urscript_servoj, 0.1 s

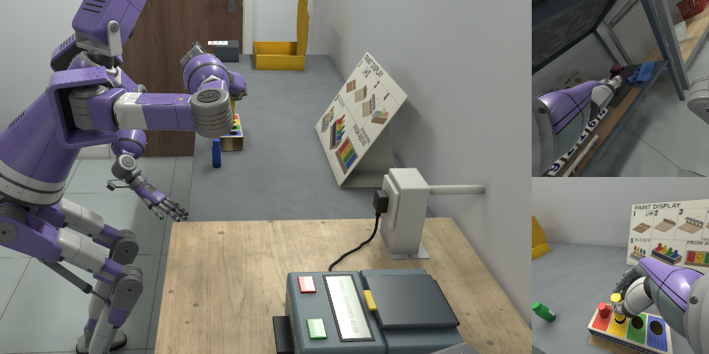R joints 128 35 -81 127 -126 75 -61, 496 48 991, 10 60 -80, 99 -17 0, 13, tips 15 32 125, 25 61 126, 6 59 125, -10 43 56. L joints 71 46 -122 118 -45 -53 96, 245 53 554, 15 -15 -98, -71 67 -22, 29, tips 56 -104 74, 27 -143 97, 4 -153 102, -18 -145 98. Torso joints 308. Base. Camera 127 -1516 1566, 26 84 -47, 96 -28 3
servoj([2.2367, 0.6155, -1.4143, 2.2182, -2.1985, 1.3032, -1.0680]) # right
rq_move(219) # right
set_thumb([0.015, 0.032, 0.125]) # right
set_index([0.025, 0.061, 0.126]) # right
set_middle([0.006, 0.059, 0.125]) # right
set_ring([-0.010, 0.043, 0.056]) # right
servoj([1.2347, 0.8054, -2.1303, 2.0602, -0.7870, -0.9185, 1.6766]) # left
rq_move(178) # left
set_thumb([0.056, -0.104, 0.074]) # left
set_index([0.027, -0.143, 0.097]) # left
set_middle([0.004, -0.153, 0.102]) # left
set_ring([-0.018, -0.145, 0.098]) # left
set_torso([0.308])
set_base([0.000, 0.000, 0.0000])

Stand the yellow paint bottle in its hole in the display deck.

servoj([2.2148, 0.6233, -1.4195, 2.2149, -2.2108, 1.2840, -1.0673]) # right
rq_move(254) # right
set_thumb([0.018, 0.044, 0.121]) # right
set_index([0.023, 0.052, 0.123]) # right
set_middle([0.006, 0.056, 0.124]) # right
rq_move(177) # left
set_base([0.000, 0.000, 0.0001])
